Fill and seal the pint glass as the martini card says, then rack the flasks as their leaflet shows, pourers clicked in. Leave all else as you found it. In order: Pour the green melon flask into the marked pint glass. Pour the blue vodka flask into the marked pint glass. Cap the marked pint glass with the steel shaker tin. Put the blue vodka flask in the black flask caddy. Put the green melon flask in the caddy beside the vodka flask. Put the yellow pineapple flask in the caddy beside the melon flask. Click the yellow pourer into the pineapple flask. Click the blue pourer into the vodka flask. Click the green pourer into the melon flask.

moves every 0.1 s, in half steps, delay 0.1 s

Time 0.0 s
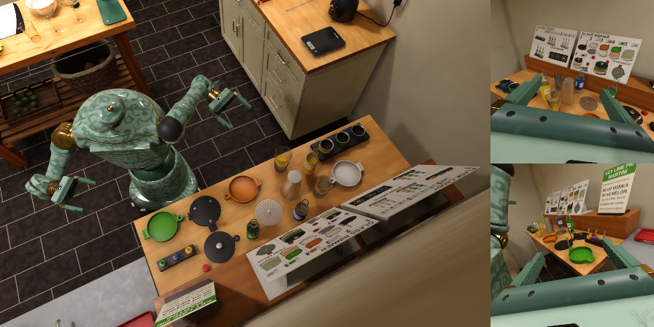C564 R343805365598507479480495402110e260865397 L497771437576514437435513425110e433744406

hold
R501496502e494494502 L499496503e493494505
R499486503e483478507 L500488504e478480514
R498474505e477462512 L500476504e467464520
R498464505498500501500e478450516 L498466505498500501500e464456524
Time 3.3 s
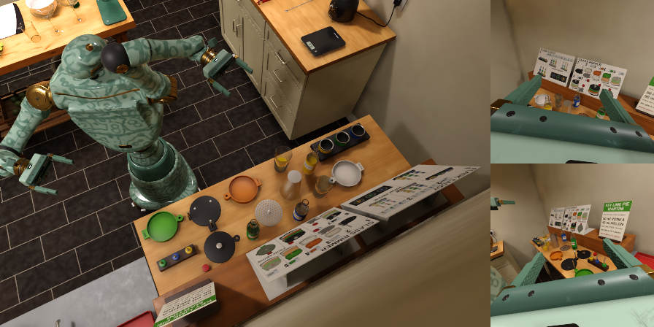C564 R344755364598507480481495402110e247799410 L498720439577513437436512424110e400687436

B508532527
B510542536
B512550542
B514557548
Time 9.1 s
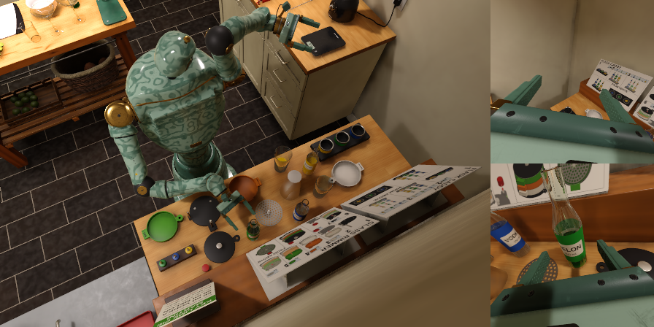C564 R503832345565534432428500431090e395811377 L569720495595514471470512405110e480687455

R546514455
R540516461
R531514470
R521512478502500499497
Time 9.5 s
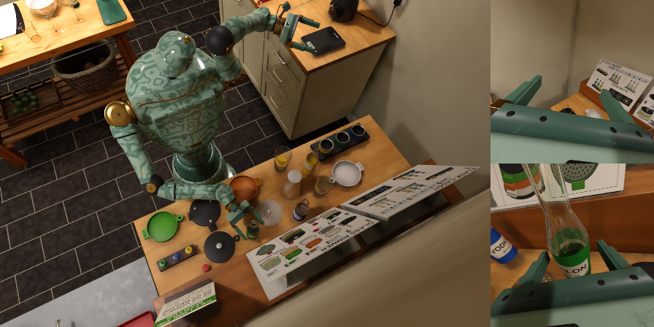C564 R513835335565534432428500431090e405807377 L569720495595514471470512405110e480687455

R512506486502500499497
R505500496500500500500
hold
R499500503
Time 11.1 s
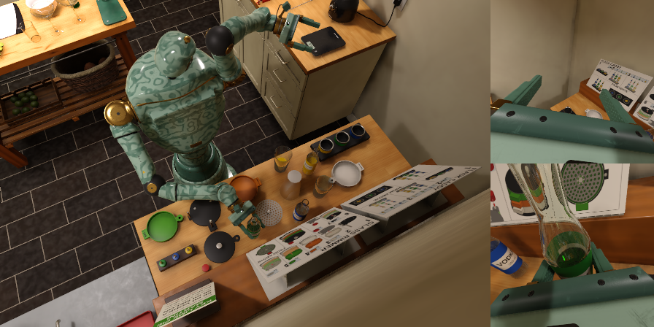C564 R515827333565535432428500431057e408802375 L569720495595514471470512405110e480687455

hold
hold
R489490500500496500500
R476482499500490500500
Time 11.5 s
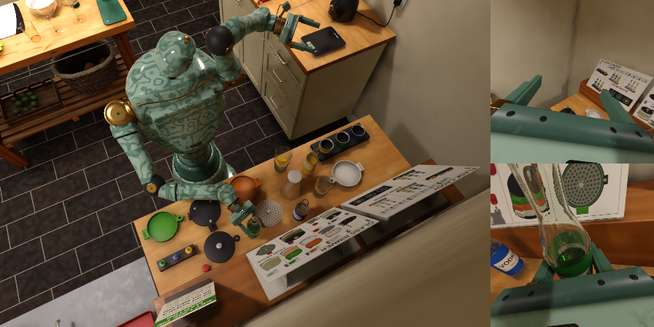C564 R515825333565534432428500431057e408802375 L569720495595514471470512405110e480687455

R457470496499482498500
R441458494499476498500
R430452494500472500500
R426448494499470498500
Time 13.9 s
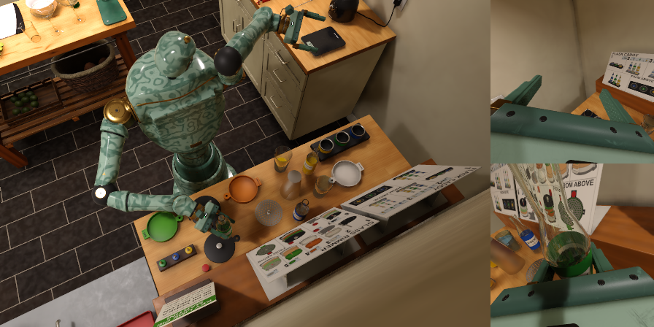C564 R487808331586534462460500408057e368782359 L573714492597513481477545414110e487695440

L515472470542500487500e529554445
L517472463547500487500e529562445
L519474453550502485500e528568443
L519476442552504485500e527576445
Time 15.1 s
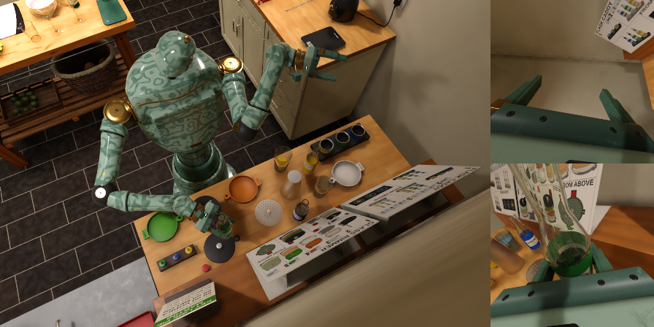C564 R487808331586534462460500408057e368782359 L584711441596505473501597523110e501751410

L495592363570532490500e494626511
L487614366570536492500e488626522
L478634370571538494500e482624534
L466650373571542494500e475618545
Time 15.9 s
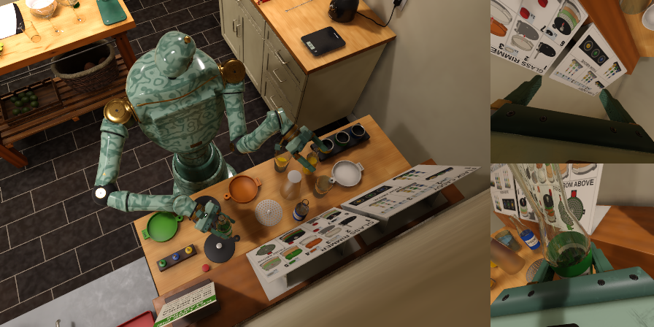C564 R487808331586534462460500408057e368782359 L568767379570541442557516580110e495805424

L380534375583574444500e532504510
L391528396577566440500e538492503
L404538416574560439500e539488501
L419554436575554440500e538488502
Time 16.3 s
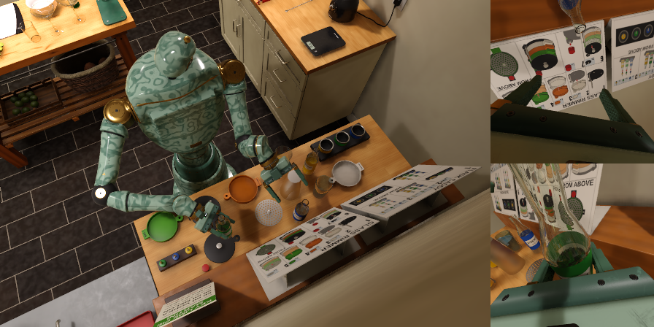C564 R487808331586534462460500408057e368782359 L545775356559550437580453538110e501809428

L436566455575546440500e538488502
L454576474574540443500e536488504
L473582487575536445500e535490505
L489582500572532448500e533490506
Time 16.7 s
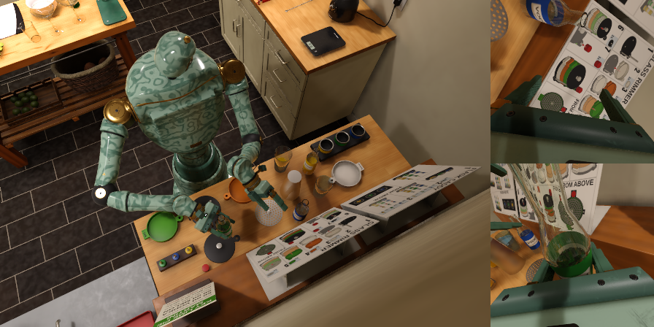C564 R487808331586534462460500408057e368782359 L530793345564557448546418466110e508806429

L504580509567526452500e532490508
L516576517564520456500e530490509
L526572526563516458500e527492508
L532562530558512463500e525494509
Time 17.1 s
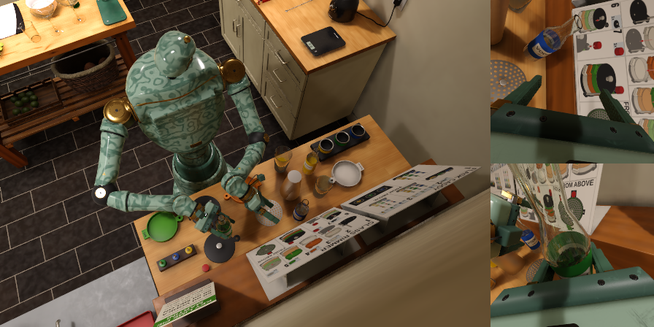C564 R487808331586534462460500408057e368782359 L532811347577554465508437423110e515804431

L537554532553510467500e523496508
L537546532549508471500e521496509
L537538532544504475500e518494508
L534528529536502478500e513496505
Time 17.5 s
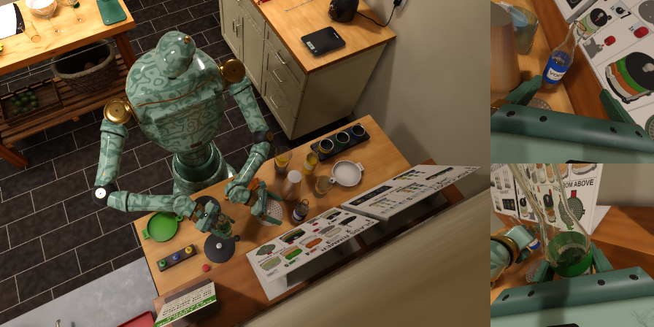C564 R487808331586534462460500408057e368782359 L540823354587544479490473404110e520803432

L531522526529502481500e511498506
L526518521524500485500e509498505
L520512517520500490500e508496503
L514508512512500493500
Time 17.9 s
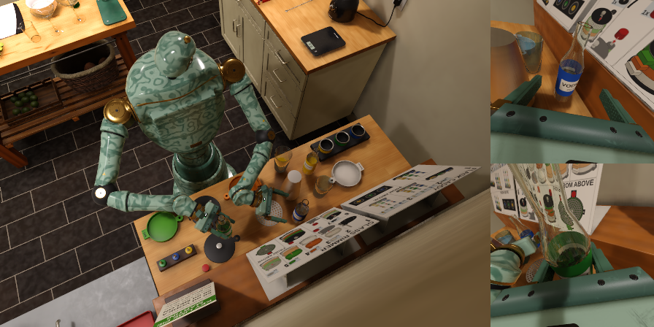C564 R487808331586534462460500408057e368782359 L547828359592536487487496401110e523803434

L508502508
L502500504502500499500
hold
L498498501
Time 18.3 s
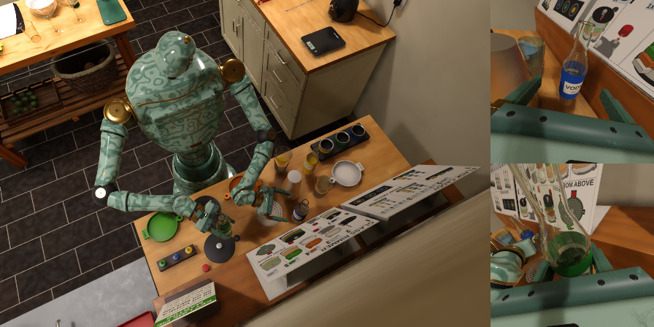C564 R487808331586534462460500408057e368782359 L548829360593534488487500401110e524802434

hold
hold
hold
L499498503
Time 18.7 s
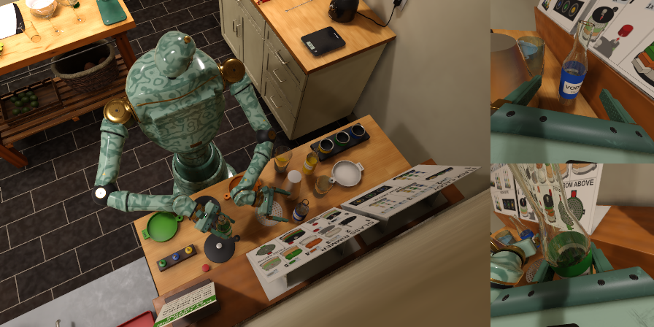C564 R487808331586534462460500408057e368782359 L548829360593534488487500401110e524802434

L499496503
hold
L499498503
hold
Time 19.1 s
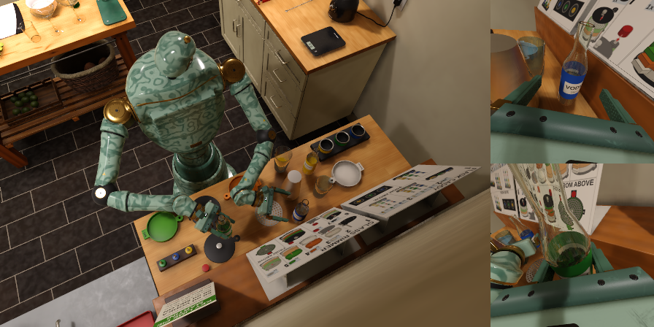C564 R487808331586534462460500408057e368782359 L548828360593534488487500401110e524803434

L501498502500500500492
L511502500
L524510496500500500486
L545518494
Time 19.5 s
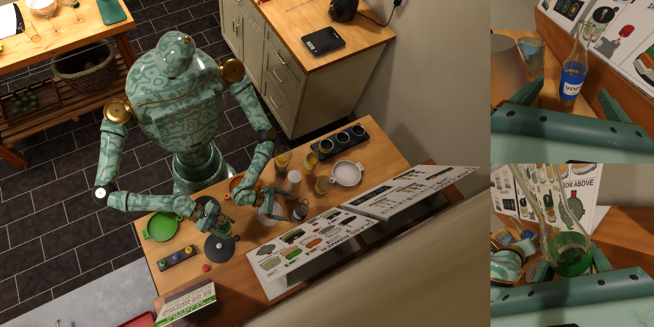C564 R487808331586534462460500408057e368782359 L549829360593534488487500401091e524802434

L562524492
L564526493498500501500
L558522493
L548516495
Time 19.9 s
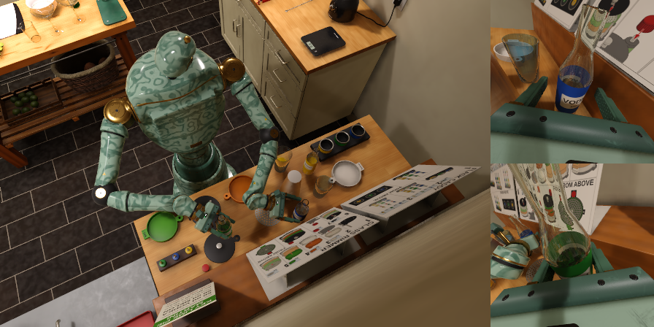C564 R487808331586534462460500408057e368782359 L561834358593534488488500401090e527798433

L538512497
L523508499
R501498502 L517504499500500500460
L515504500501498502460
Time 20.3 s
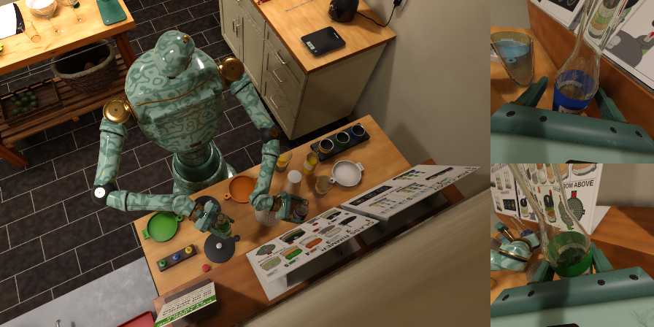C564 R486807331586533462460500408057e368782359 L567836357593534487486499401089e528797433

L506502500501498502460
L499500503500498500490
L499500503500500500490
L499494503500500500490
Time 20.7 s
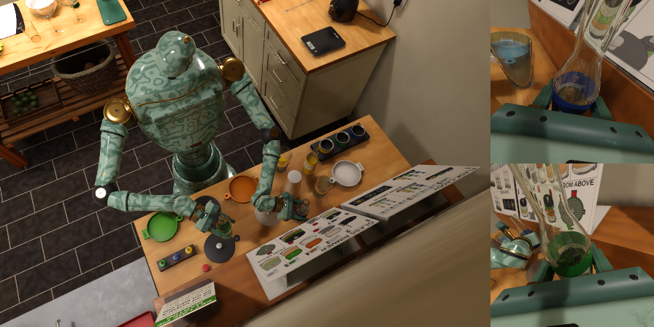C564 R487808331586534462460500408057e368782359 L569837357593534488487499401057e528796432

L499484503
L499464503
L498446501500500500500
L498448501
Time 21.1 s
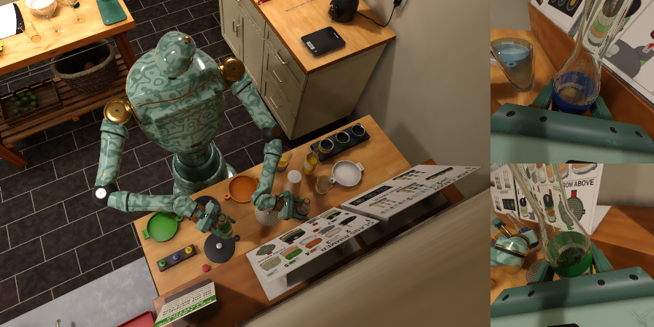C564 R487808331586534463460500408057e368782359 L569832357593534488487500401057e530796433

L499462503e513484499
L498478501
hold
L499496503
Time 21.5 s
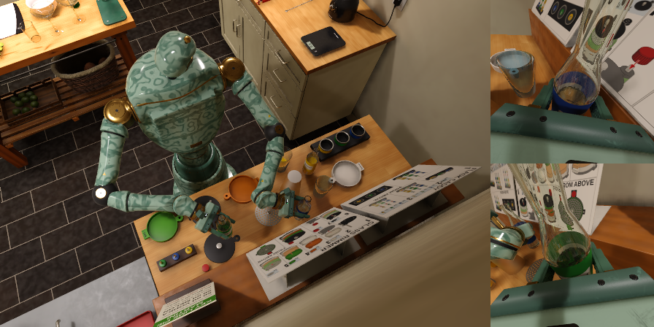C564 R487808331586534462460500408057e368782359 L569826357593534488487500401057e532793434

hold
L499496503
L499486503
L500472506
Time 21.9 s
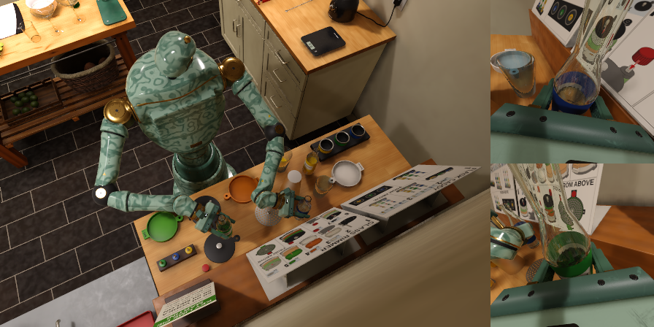C564 R487808331586534462460500408057e368782359 L569826357593534488487500401057e532793434

L503446512
L505422517
L508408525
L512402534499502498500
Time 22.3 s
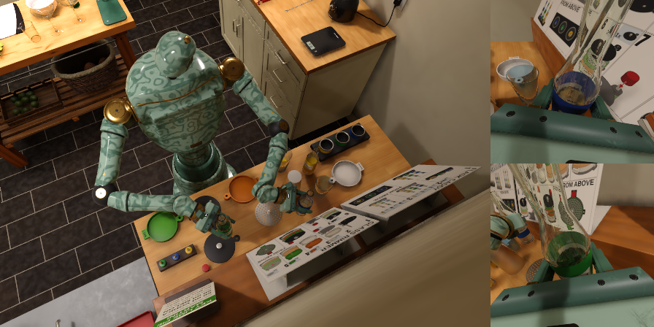C564 R487808331586534463460500408057e368782359 L570813360593535487487500401057e537791437

L517410547499506498500
L524420562499508498500e556478561
L529430575500512500500
L531442578500514500500
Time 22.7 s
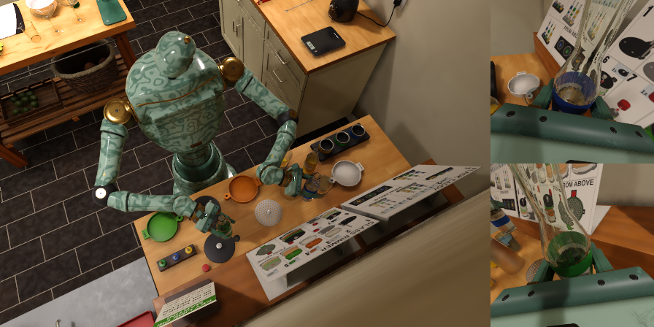C564 R487808331586534463460500408057e368782359 L575795371592534482481500402057e547787447

L533450584502514499500
L534454586502514499500
L534456586500516500500
L532458586500516500500
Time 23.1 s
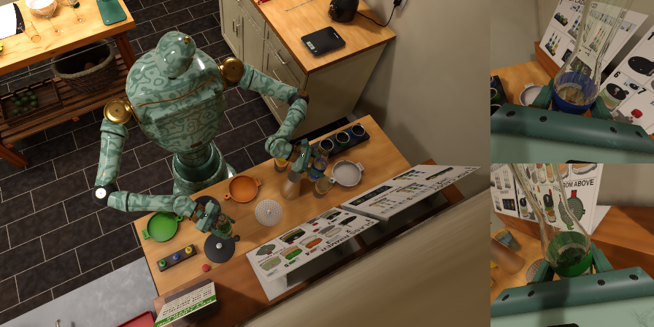C564 R487808331586534463460500408057e368782359 L582785388589534471469500405057e558780468

L533458588500516500500
L534460587500514500500
L534464586500512500500
L535470583500510500500
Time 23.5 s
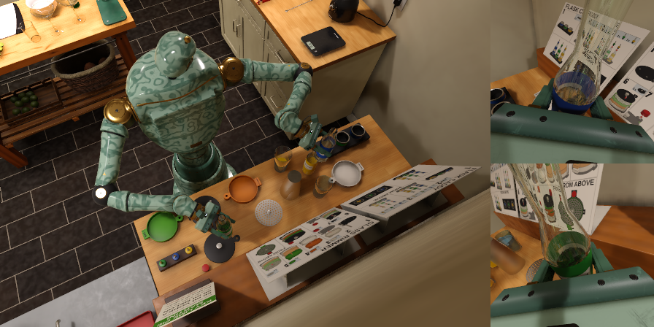C564 R487808331586534463460500408057e368782359 L590777407585534461458500409057e563769494

L530478566
L521484545
L510492524
L504496509
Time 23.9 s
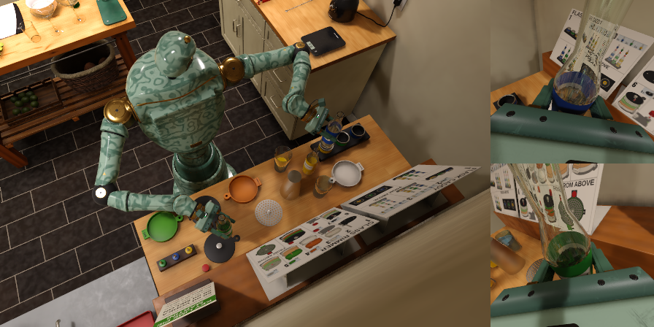C564 R487808331586534462460500408057e368782359 L595773419584534458455500411057e559759514

hold
hold
hold
B498503507
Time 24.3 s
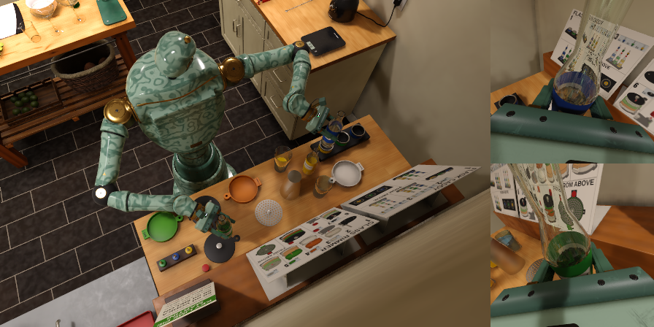C564 R487808331586534462460500408057e368782359 L596773420584534458455500411057e559758515

B494509522
B489515539
B484520551
R500494506498500501500 L499496509500502500500 B482523557
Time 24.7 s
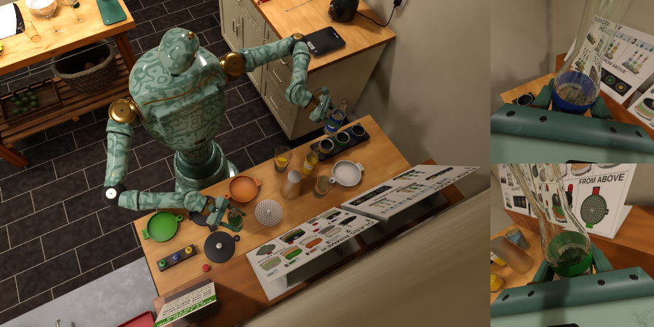C564 R498808339589534468466501406057e378782359 L601773434587534464461500408057e558758527

L495496504 B483523557
B486519548
B490513534
B495507517
